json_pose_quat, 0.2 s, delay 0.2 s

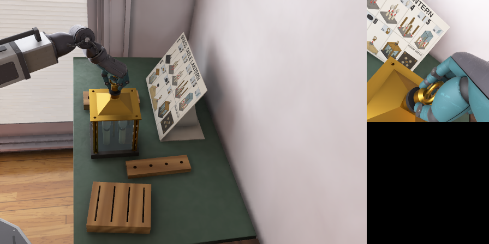R 691 115 1069, -1 -1 -100, 97 -25 -1, 21, tips 16 27 122, 24 63 123, 6 63 122, -8 29 65, -17 31 57. Base. Camera 387 -916 1906, 38 64 -67, 91 -39 15
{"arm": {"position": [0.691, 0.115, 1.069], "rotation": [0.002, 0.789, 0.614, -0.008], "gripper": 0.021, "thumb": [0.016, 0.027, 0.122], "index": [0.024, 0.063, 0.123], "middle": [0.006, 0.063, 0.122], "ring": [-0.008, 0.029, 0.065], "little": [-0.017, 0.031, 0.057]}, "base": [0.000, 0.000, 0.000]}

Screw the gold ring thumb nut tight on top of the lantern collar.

{"arm": {"position": [0.690, 0.114, 1.067], "rotation": [0.004, 0.882, 0.471, -0.010], "gripper": 0.006, "thumb": [0.016, 0.041, 0.119], "index": [0.023, 0.056, 0.121], "middle": [0.006, 0.059, 0.121], "ring": [-0.008, 0.029, 0.063], "little": [-0.016, 0.031, 0.059]}}
